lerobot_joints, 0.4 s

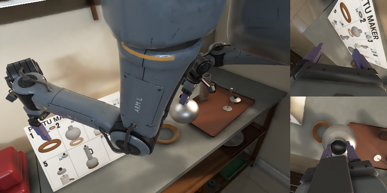R joints 14 18 -35 87 -47 -61 52, 465 -86 190, 27 16 -95, 52 -86 0, 47. L joints 17 0 42 95 -32 -109 -141, 448 470 321, 4 0 -100, 76 -65 3, 94. Torso joints 715. Base. Camera -102 341 712, 76 -30 -57, -44 -89 -12
{"right_j1.pos": 14.3, "right_j2.pos": 17.7, "right_j3.pos": -35.2, "right_j4.pos": 86.8, "right_j5.pos": -46.7, "right_j6.pos": -60.7, "right_j7.pos": 51.5, "right_grip.pos": 50, "left_j1.pos": 17.4, "left_j2.pos": 0.1, "left_j3.pos": 41.5, "left_j4.pos": 95.5, "left_j5.pos": -31.5, "left_j6.pos": -109.3, "left_j7.pos": -141.2, "left_grip.pos": 100, "t1.pos": 714.8, "forward.pos": 0.0, "left.pos": 0.0, "turn_left.pos": 0.0}

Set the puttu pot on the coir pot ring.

{"right_j1.pos": 19.0, "right_j2.pos": 10.0, "right_j3.pos": -43.4, "right_j4.pos": 79.4, "right_j5.pos": -40.1, "right_j6.pos": -61.8, "right_j7.pos": 48.0, "right_grip.pos": 39, "left_j1.pos": 17.4, "left_j2.pos": 0.0, "left_j3.pos": 41.5, "left_j4.pos": 95.5, "left_j5.pos": -31.5, "left_j6.pos": -109.3, "left_j7.pos": -141.2, "left_grip.pos": 100, "t1.pos": 714.9, "forward.pos": 0.0, "left.pos": 0.1, "turn_left.pos": 0.0}
